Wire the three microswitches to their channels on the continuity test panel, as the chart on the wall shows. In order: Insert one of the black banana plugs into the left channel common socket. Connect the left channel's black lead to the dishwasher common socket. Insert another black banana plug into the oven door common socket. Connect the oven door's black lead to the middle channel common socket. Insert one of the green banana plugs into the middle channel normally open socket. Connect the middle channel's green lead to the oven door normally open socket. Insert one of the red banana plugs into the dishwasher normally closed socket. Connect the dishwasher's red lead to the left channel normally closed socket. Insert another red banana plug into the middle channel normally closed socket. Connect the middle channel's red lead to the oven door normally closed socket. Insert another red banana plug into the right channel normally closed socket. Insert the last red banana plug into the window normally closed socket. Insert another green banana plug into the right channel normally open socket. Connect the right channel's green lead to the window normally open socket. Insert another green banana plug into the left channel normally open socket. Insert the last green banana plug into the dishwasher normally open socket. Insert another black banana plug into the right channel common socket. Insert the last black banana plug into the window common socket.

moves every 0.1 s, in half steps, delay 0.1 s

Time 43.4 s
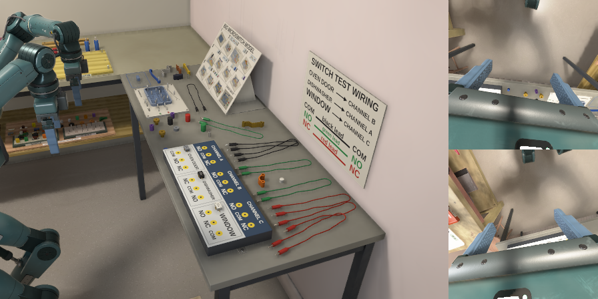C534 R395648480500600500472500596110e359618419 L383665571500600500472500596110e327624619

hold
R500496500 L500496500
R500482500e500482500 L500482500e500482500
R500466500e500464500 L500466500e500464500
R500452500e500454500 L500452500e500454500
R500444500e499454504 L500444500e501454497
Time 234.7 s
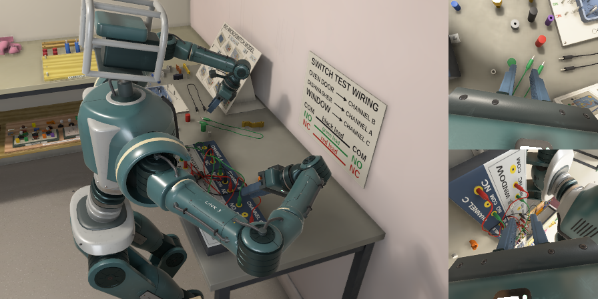C534 R520687477428561533431436466027e520653395 L490707628441580511518499598027e451642628

R531492480442576546500 L496544514503528509500
R532492482443572550500 L497530510499512498500
R534494483444572552500 L499512504499504498500
R534496483447570555500
R534496483449570559500
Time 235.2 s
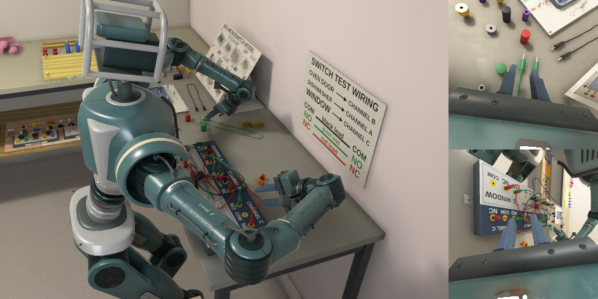C534 R529684472432552551468416544027e514652390 L489716632436570531543500590027e458645625

R536496481450568562500e484492485
R540498481451566564500
R544500480454564567500
R548502479457564570500
R553504475460562572500
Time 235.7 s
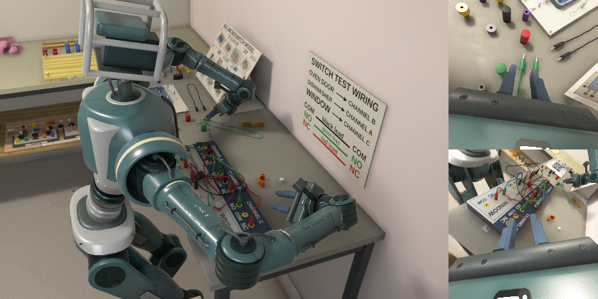C534 R539683467441543569546448572027e510651386 L490716632436571531543500590027e458645625

R556506472463556568500
R553508470475538549500
R546508475489520527500
R529506485495508510500
hold
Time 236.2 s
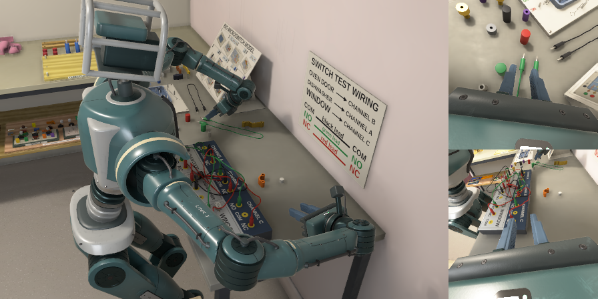C534 R552685460452536580586499552027e510652387 L490716631436571531543500590027e458645625

hold
hold
hold
L491512503
L482524509500498500500
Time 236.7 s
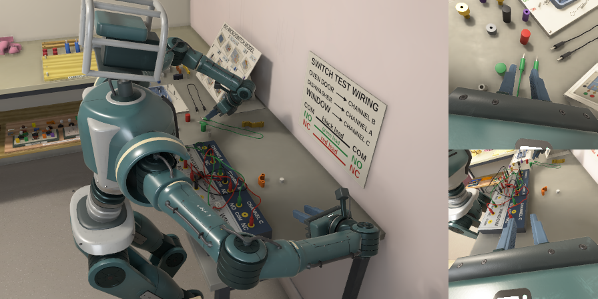C534 R553685459452536580586500551027e511652387 L490716632436571530543500590027e458645625

L475534513500496500500
L476534515500496500500
L481532511
L487526507
L495520504
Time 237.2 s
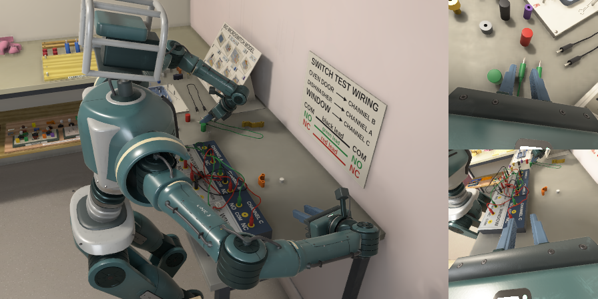C534 R553685459452536580586500551027e511652387 L484724634435571529541500591027e455648627

L499514503
L502508499
R500500500
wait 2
L502504499497500499474
hold
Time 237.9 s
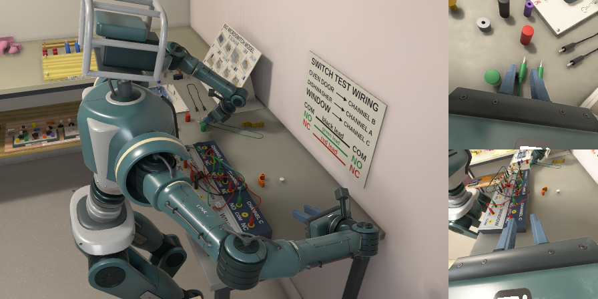C534 R553685459452536580586500551027e511652387 L483726635435570529541499591027e455650627

hold
hold
hold
hold
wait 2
L499474498
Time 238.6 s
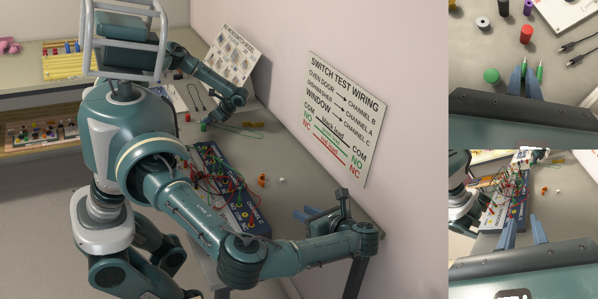C534 R553685459452536580586500551027e511652387 L484726635435571529541500591011e455650627

L503440497
L515402495498504494500e479450506
Re500494500 L526382491495508491500e482444502
L540380481482514492500e490448497
L549392470466520495500e506444487
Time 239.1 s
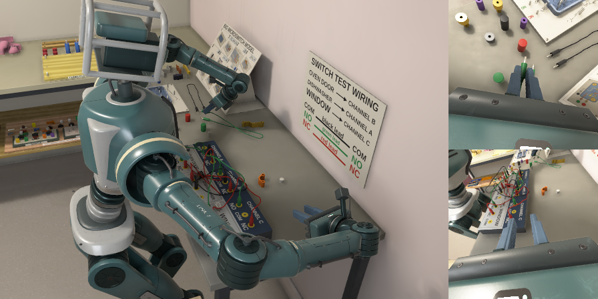C534 R553685459452536580586500551027e511652387 L487708634439574529543500590011e451642628

L548414451445526501500e520446480
L542432432429530504500e524456479
L528460418420532501500e516486490
L515478410416530496500e502502499
L501494406414528486500e481510511
